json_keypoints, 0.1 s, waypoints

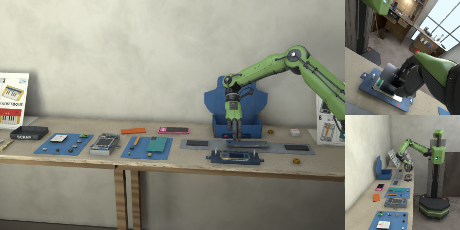R 471 -378 114, -4 2 -100, -9 100 3, 54, tips 15 13 125, 24 81 126, 6 82 125, -10 42 58. Base. Camera 446 979 675, 20 -92 -34, -98 -21 0
{"arm": {"points": [475.6, -380.4, 234.2, 474.1, -414.3, 113.4, 467.4, -341.0, 115.3], "thumb": [14.7, 13.0, 124.5], "index": [24.1, 81.3, 125.6], "middle": [6.4, 81.8, 125.3], "ring": [-10.1, 42.1, 58.4]}, "base": [0.0, 0.0, 0.000]}

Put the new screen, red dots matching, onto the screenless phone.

{"arm": {"points": [475.3, -380.3, 212.5, 473.2, -406.9, 91.8, 468.4, -348.4, 93.3], "thumb": [15.1, 18.3, 124.3], "index": [23.9, 78.5, 125.5], "middle": [6.3, 79.2, 125.0], "ring": [-10.1, 41.7, 58.8]}}
